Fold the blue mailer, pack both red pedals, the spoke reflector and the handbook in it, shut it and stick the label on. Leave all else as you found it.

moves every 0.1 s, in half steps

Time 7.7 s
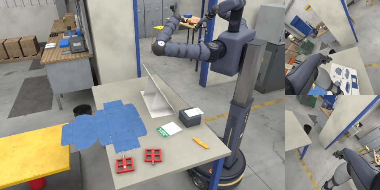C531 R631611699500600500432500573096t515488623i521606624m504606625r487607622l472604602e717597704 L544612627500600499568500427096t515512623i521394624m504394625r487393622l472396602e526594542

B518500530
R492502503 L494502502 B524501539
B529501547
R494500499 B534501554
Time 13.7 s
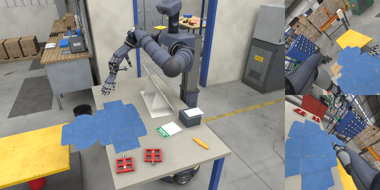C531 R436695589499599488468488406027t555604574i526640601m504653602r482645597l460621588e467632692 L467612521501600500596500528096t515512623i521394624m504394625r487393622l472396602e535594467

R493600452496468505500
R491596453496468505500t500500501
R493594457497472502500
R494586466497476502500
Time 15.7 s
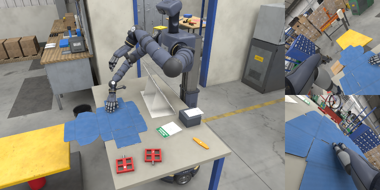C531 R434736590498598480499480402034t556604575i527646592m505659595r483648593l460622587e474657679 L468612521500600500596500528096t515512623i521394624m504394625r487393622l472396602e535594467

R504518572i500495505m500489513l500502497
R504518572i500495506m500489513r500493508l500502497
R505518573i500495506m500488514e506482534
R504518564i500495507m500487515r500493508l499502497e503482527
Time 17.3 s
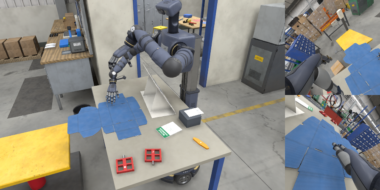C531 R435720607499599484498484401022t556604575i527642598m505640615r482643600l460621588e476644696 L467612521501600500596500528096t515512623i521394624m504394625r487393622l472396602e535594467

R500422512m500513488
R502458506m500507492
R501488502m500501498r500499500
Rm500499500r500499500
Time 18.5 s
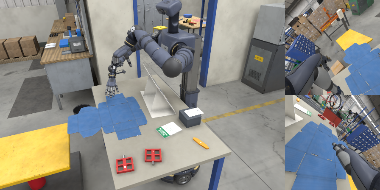C531 R435709608500599484499484401027t556604575i527643597m505648609r483641602l460621588e475638700 L467612521501600500596500528072t515512623i515395624m506456581r490460578l478461582e535594467

Rm500505493 Ll500500480
Lm500500498r500500498l501500496
Lr500500499l501500498
hold
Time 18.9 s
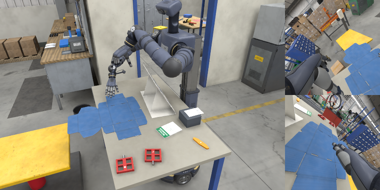C531 R435709608500599484499484401028t556604575i527643597m505650606r483641602l460621588e475638700 L467612521501600500596500528072t515512623i515395624m506457574r490460567l479461561e535594467

Lr500500499
Rt503498501i499499502m499500500l500499500 Ll500500499
Rt519481511i496491510m499480513r500495503
Rt521453530i492477520m499430516r502453519l502481513
Rt500425544i491470522m501401483r505410501l510441510
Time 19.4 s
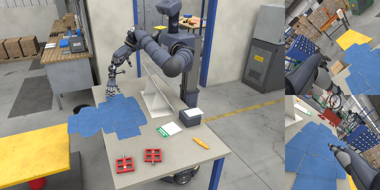C531 R435709608500599484499484401027t573586586i522634607m503622623r483629611l461616593e475638700 L467612521501600500596500528072t515512623i515395624m506457574r490460566l479461560e535594467

Rt456410540i493472517m503421454r506411462l517423481
Rt441429521m502465454r505448451l514443460
Rt458457504m501493478l510480461
Rt483481497m500499493r501498491l505498485
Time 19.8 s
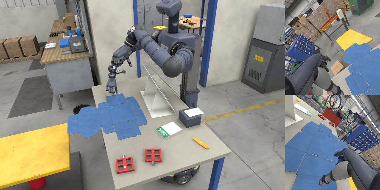C531 R435709608500599484499484401065t523495625i516605624m506544577r490540573l478539566e475638700 L467612521501600500596500528072t515512623i515395624m506457574r490460566l479461560e535594467

Rt492493498r500500494l502500495
Rl501500497
hold
Rr500500498
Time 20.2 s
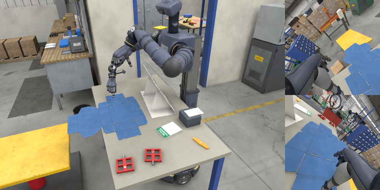C531 R435709608500599484498484401071t516488623i516604624m506544574r490540566l479539560e475638700 L467612521501600500596500528072t515512623i515395624m506457574r490460566l479461560e535594467

hold
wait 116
R502500482503498501500t499502501i499497501 L504522509499516498500t500498501i500506502
R504500462504498499500t499504501i499495501 L509546518496532498500t500489501i500516500
R505498453504500499500t500505501 L511556521496538498500t500488501i500516498
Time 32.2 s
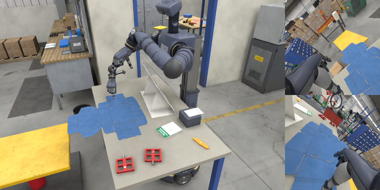C531 R435709604500599486499486401068t515489623i515601625m506544574r490540566l479539559e473638697 L468617523501600498599499517066t515510624i515402626m506457574r490460566l479461560e537597466

R507500452504500499500t500505501 L510554520499538498500t500487501i500511495
R508500454504500499500t500513503i500489502m500500499r500501499l500501499 L511554521499538498500i501512483
R508498457506500501500t500502500i500499500m501500500r500501500l500501500 L514554525497540499500
R506500458506500501500t500507502i500491502m500500499r500500499 L514554525497540499500t500500497i500503492
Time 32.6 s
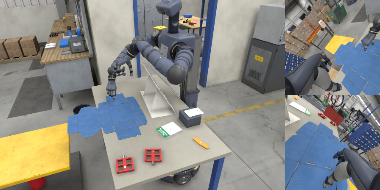C531 R437709595500599489499489401054t515499626i515593627m506544574r490540566l479539559e469639690 L471629527502600496599498488042t515496625i516422610m506457574r490460566l479461560e540603464

R507500455504500499500t501518502i501480501m500500497r500500497l500500498e479496464 L513552523496538498500t500495493i500501497
R507500455504500499500t501532501i502466499 L511552521498538497500t500490486
R505498456t501530499i502471497m500500497r500500497l501500497 L510554522499538498500t501487487i500502499
R508500457504500499500t500480497i500524498m500500503r500500503l501499502 L513554523499538498500t501484498i502511497m500500498r500499498l500499498
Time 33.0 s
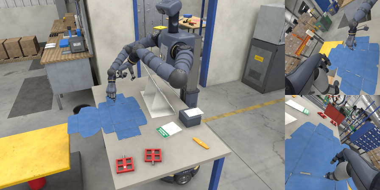C531 R438709585500600492499492400013t516526627i516564626m506544571r490540563l478540557e465639682 L473640532502600493592495460032t516486613i516423608m506457574r490460566l479461560e543608463

R508500457506500501500i499535499m500500502r500500502 L514552525497538499500t500502500i500499500m500500501r500499500l500500499
R507498455506500501500m500500502r500500502l500500502 L513552523496538498500t499501498i500500499m500500501
R507500455m500500501r500500501l500500501 L513554523496538498500t500504493i499494501m500500501r500500501e495518503
R507500455504500499500 L513554523497538499500e497516502
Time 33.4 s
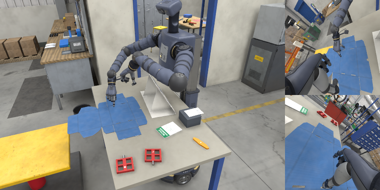C531 R440709576500600496499496400059t515496625i515598625m506543573r490540565l479539559e462640674 L476652537501599490576493436028t516483611i516424607m506457575r490459566l479461559e542613463

R508500457m500500501 L513554523499538498500t500501496e493518504
R508500457503500501500 L513554523498538497500
R506500458506500501500 L513552523496536498500
R505502461 L513554523497538499500
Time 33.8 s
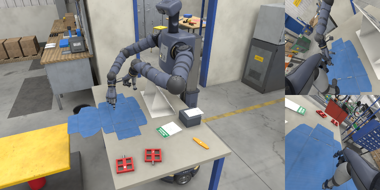C531 R441710566500600499499499400061t515495625i515598625m506543574r490540566l479539560e460640664 L479664542500599487555490417029t516484607i516422607m506457574r490459566l479461559e540617465

R506506465503500501500 L513554523497538499500
R506512472 L513554523498538497500
R503514479503500501500e497502473 L513552523496538498500
R501520487e499502479 L513554523496538498500
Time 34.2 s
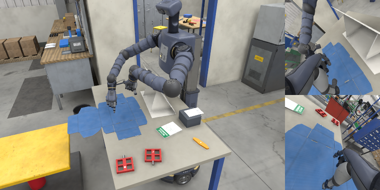C531 R442712560500600502499502400061t515495625i515598625m506543574r490540566l479539560e459641657 L481675547497599486529487405029t516484607i516422607m506457574r490459566l479461559e535623467

R502522492 L513552523497538499500
R501526497 L513554523499538498500
R500528500 L513552523496538498500
R501528502 L513554523496538498500
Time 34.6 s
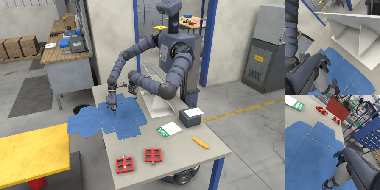C531 R442717559500600502499502400061t515495625i515598625m506543574r490540566l479539560e460644655 L484687551495599485501485401029t516484607i516422607m506457574r490459566l479461559e530628471

R501526502 L511552524497538499500e469520522
R500522500 L513554523496538498500e468518524
R500518500 L513552523496538498500
R500514500 L514554522498538497500
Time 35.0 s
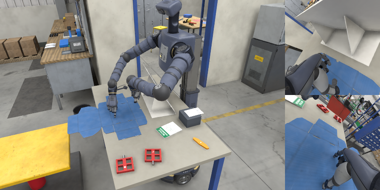C531 R442722559500600502499502400061t515495625i515598625m506543574r490540566l479539560e461646654 L486699556492598484472483405029t516484607i516422607m506457574r490459566l479461559e523633477

R500512500 L513552523499538498500
R501516502 L513554523497538499500
R501520502i499500500 L511554521496538498500
R501524502 L510554520496538498500
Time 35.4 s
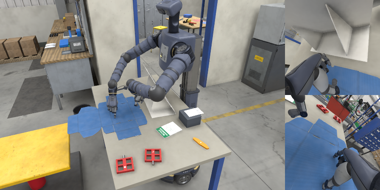C531 R442722559500600500499500400061t515495625i515598625m506543574r490540566l479539560e462647654 L489710561489598485447481418029t516484607i516422607m506457574r490459566l479461559e517639484

R499528503 L509550518497534499500
R499528503i500502500 L503532512499522498500
Rt500502500
hold
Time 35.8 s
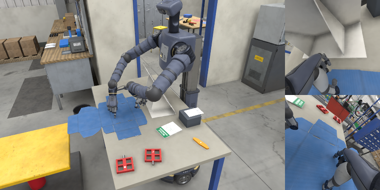C531 R442722559500600499499499400061t515494624i515597626m506543574r490540566l479539560e462647654 L491717565487598486433481428029t516484607i516422607m506457574r490459566l479461559e513643490

hold
Ri500504499
Rt500503500
L494502494
Rt500504500 L491502494
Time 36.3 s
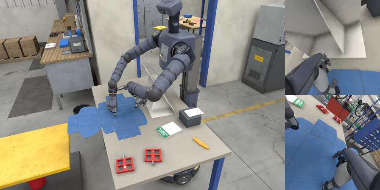C531 R442723559500600499499499400062t515494624i515597626m506543574r490540566l479539560e462647654 L491717564487598486433481428029t516484607i516422607m506457574r490459566l479461559e513643490

Ri499505499
hold
Rt499504501
hold
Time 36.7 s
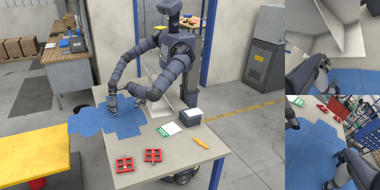C531 R442723559500600500499500400063t515494624i514601625m506543574r490540566l479539560e462647653 L490717564487598486433481428029t516484607i516422607m506457574r490459566l479461559e513643490

R499536503 L499514498
R501552504i501501499 L499532498
R501558504t499506502i500501499 L498542497
Rt499508502 L492538495
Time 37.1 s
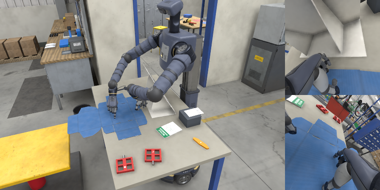C531 R442723558499600498499498400065t515491623i514598625m506543574r490540566l479539560e462648652 L491723564487598486433481428029t516484607i516422607m506457574r490459566l479461559e514645491

Rt500509502i501502499 L490532495
Rt500511502 L488526493
Ri501503500 L488518493
R500558512t499513502i501503500 L484508494
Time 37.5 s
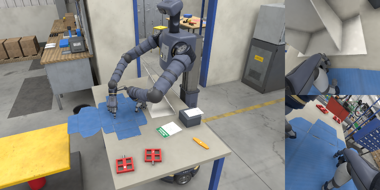C531 R442723558499600499499499400065t515491623i515598625m506543574r490540566l479539560e462648652 L491726564487598486433481428029t516484607i516423607m506457574r490459566l479461559e514648492

Rt499513502 L477506491500498500500e494494502
Rt499514503 L471506488e491492501
L471506488i500499501
Rt499515503i501502500 L471506488i499500502
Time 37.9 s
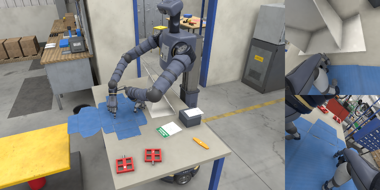C531 R442723558499600499499499400064t515492624i515599625m506543574r490540566l479539560e462648652 L488726563488598486433482428031t516484607i517420607m506457574r490459566l479461559e513647492

Rt500515502 L472506490
Rt500516502 L475504490i498504502
L476504492
Rt500517502i502501500 L476502492499498503500i498506501
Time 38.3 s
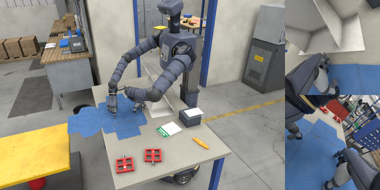C531 R442723558499600499499499400064t515492624i514600625m506543574r490540566l479539560e462648652 L488726563488598486433482428032t516484607i517417608m506457574r490459566l479461559e513646493

L477498494i498508500
Rt500517502i502500501 L477494494i498509499
Rt500518502 L477488494i498510498
L476482492i499512498
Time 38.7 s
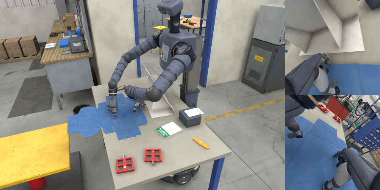C531 R442723558499600500499500400063t515493624i515600626m506543574r490540566l479539560e462648652 L488723563487598486433481429033t516484607i515416609m506457574r490459566l479461559e512645492

Rt500513502i501498501 L471478493i500513497
Rt501517502i501487502m500500498r500501498l500501498 L468474492i500514497
Rt501528502i501475503m500500497r500500497l501500497 L465470490i500514496
Rt502539501i502465502m500500497r500500497l501500497 L476472489i499498500
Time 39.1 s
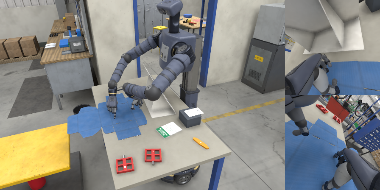C531 R442723558499600499499499400064t515491624i515598626m506543572r490540564l479539557e462648653 L483717562486598486434480428026t516484607i517430606m506457574r490459566l479461559e511643491

Rt501536502i502469502m500500497r500500497l501500497 L479476490i499493501
Rt501533502i502473502m500500497r500500497 L479484490
Rt501533501i502472501m500500497r500500497l500500498 L482492495
Rt502534501i502470501m500500497r500500497l500500498
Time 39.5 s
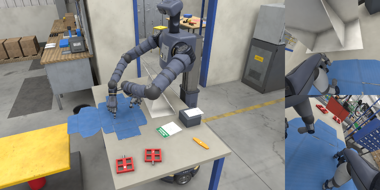C531 R442723557499600499499499400060t514495624i514596626m506544568r490540560l479539555e462648652 L481713561486598486434480428029t516484607i516423608m506457574r490459566l479461559e511640490

hold
Rt502533501i502472501m500500497r500501497l500501498 L492504495
hold
Rt502532501m500500497l500501498
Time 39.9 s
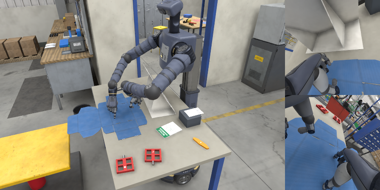C531 R442722557499600499499499400060t514495625i514596626m506544565r490541557l479540552e462648652 L481713561486598486434480428029t516484607i516423608m506457574r490459566l479461559e511640490

hold
Rt502530501i502475501m500501498r499501499l500501499 L489508498
Rt502529501 L488508496
Rt502528501i502476501r499502499
Rt502526501i502478502m500501500l500501500
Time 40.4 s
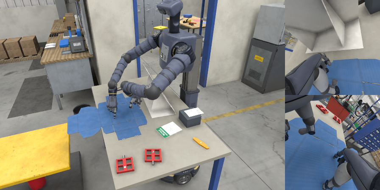C531 R442722557499600499499499400060t514495624i514596626m506545563r490543556l478542551e462648652 L481714561486598486434480428029t516484607i516423608m506457574r490459566l479461559e510641491

Rt501524502i501480502
Rt501521502i501483502 L493504497
Rt501520502i501484502 L515488505
Rt501519502 L542468513501500497500
L535470510e505482485
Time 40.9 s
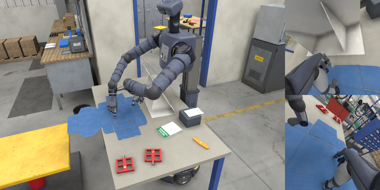C531 R442722557499600499499499400061t514495624i514596626m506545563r490543556l478542551e462648652 L487709563487598486434481428029t516484607i516423608m506457574r490459566l479461559e512640489

L511490502
hold
hold
hold
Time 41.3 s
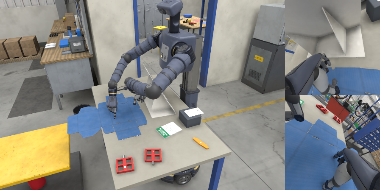C531 R442722557499600499499499400061t514495624i514596626m506545563r490543556l478542551e462648652 L488708563487598486434481428029t516484607i516423608m506457574r490459566l479461559e511638488

hold
L496530498502502499500
L500556500
L503568501
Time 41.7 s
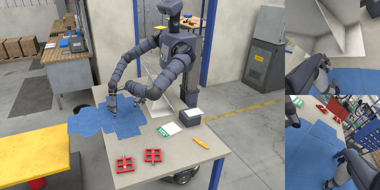C531 R442722557499600499499499400061t514495624i514596626m506545563r490543556l478542551e462648652 L490715564487598486433481428029t516484607i516423608m506457574r490459566l479461559e512641489

L502566499
L496552498
L493538497
L491530497
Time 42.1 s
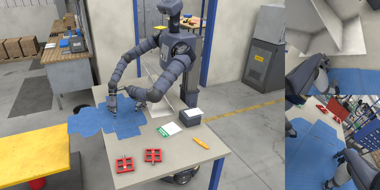C531 R442722557499600499499499400061t514495624i514596626m506545563r490543556l478542551e462648652 L490725564487598486433481428029t516484607i516423608m506457574r490459566l479461559e514646491

L490524495
L487516494
L481510493
L475510490
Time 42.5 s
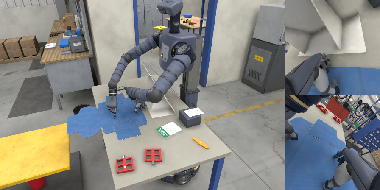C531 R442722557499600499499499400061t514495624i513596626m506545563r490543556l478542551e462648652 L490726564487598487433482428029t516484607i516423606m506457574r490459566l479461559e514647492

Rt502520502i502484502 L468510487
L468510487i499499502
L464510488i499501502
L466508489i499504502
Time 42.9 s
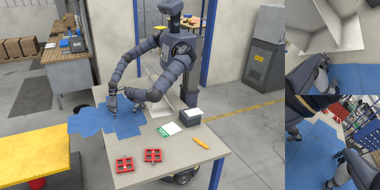C531 R442722557498600499499499400060t513495624i513596626m506545563r490543556l478542551e462648652 L487726563488599487432483429033t516484607i517416607m506457574r490459566l479461559e513647493

L468506492i498506502
L471504493i498508502
L472502494i498510501
L472498494i498512501
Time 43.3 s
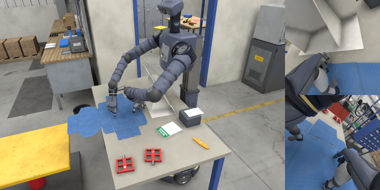C531 R442722557498600499499499400060t513495624i513596626m506545563r490543556l478542551e462648652 L487725562488598487432483429033t516484607i517415609m506457574r490459566l479461559e512647493

L472494494i498514500
L472488494i498515498
L471482495i498517496
L467474493i499518495e490478495
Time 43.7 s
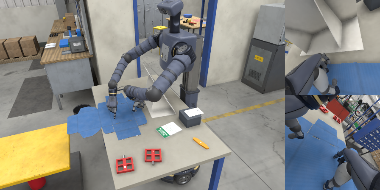C531 R442723557498600499499499400060t512496624i513596626m506545563r490543556l478542551e462648652 L486722562488598487432482429033t516484607i515415610m506457574r490459566l479461559e512645492

L463472491i500519494
L459472489i501519494
L456474488i501520493
L454480485i501520494
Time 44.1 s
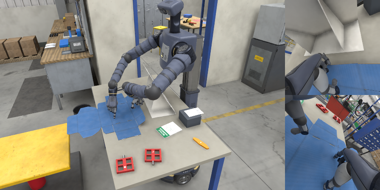C531 R442723557498600499499499400060t512496624i513597626m506545563r490543556l478542551e462648652 L484715562488598487431483429031t516484607i516420606m506457574r490459566l479461559e511642491

L456490483i501519495
L465500482
Li500515499
Li498499502
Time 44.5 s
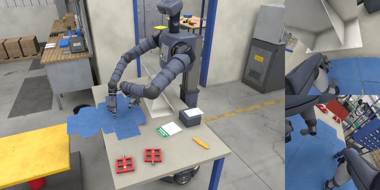C531 R442722557499600499499499400060t513496624i513596626m506545563r490543556l478542551e462648652 L480714561487598487433481428023t516484607i518436603m506457574r490459566l479461559e510640491

Li498489504
Li498487503
hold
hold
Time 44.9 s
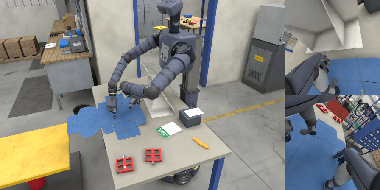C531 R441722557499600499499499400060t513496624i513596626m506545563r490543556l478542551e462648652 L480714561487598486433481428029t516484607i516423607m506457574r490459566l479461559e510640491

L493504497
hold
hold
hold
L524482508
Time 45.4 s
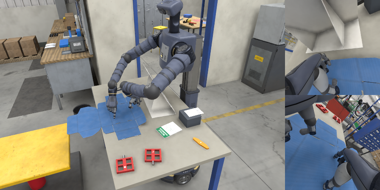C531 R441722557499600499499499400060t513496624i513596626m506545563r490543556l478542551e462648652 L480714561487598486433481428029t516484607i516423607m506457574r490459566l479461559e510640491

L550464515501498497500
L537472509
hold
hold
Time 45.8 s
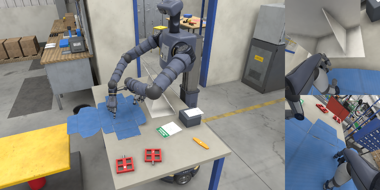C531 R442722557498600499499499400060t512496624i513596626m506545563r490543556l478542551e462648652 L488708563487598486434481427029t516484607i516423607m506457574r490459566l479461559e512638488

hold
L492504498
hold
L489514498
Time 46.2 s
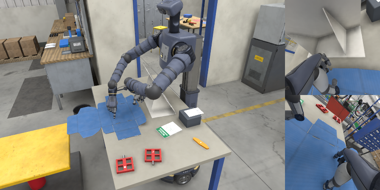C531 R442722557499600499499499400060t513496624i513596626m506545563r490543556l478542551e462648652 L488708563488598486434481427029t516484607i516423607m506457574r490459566l479461559e512639488

L481530496500500500500
L490548499497500502500
L509562503493500504500e500520514
L516566506494500506500e502522513
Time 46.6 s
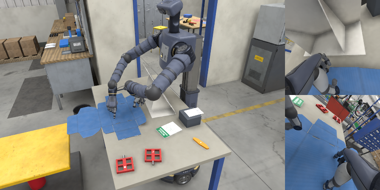C531 R441722557499600499499499400060t513496624i513596626m506545563r490543556l478542551e462648652 L489717564486598483434478428029t516484607i516423607m506457574r490459566l479461559e512642491

L503558501
L488542496
L476520492
L472506490
